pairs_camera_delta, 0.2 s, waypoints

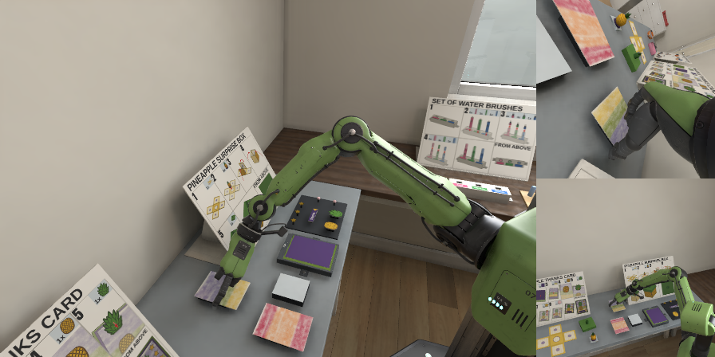R -112 272 859, -46 68 57, -20 55 -81, 63, tips 15 -4 124, 20 32 83, 10 116 124, -9 30 78. Camera 728, -2 -85 -53

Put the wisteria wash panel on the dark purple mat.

position x=+0 y=+14 z=+6 rotation rx=+1.3 ry=+0.3 rz=+3.2 grip=+1 thumb thumb_x=+0 thumb_y=+0 thumb_z=+0 index index_x=+0 index_y=+0 index_z=+1 middle middle_x=-1 middle_y=+0 middle_z=+0 ring ring_x=+0 ring_y=+0 ring_z=+0
